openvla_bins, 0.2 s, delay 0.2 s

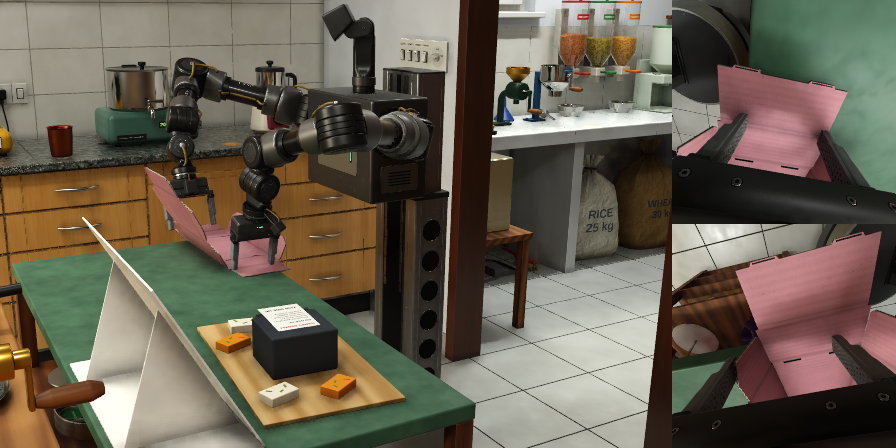R -393 -2 2249, 17 98 -5, 87 -13 48, 110. L -201 90 1987, -12 88 46, -88 12 -46, 84. Base. Camera 618, 0 -97 -26

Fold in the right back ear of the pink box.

140 125 126 128 128 128 209 128 128 128 128 128 128 195 128 128 128
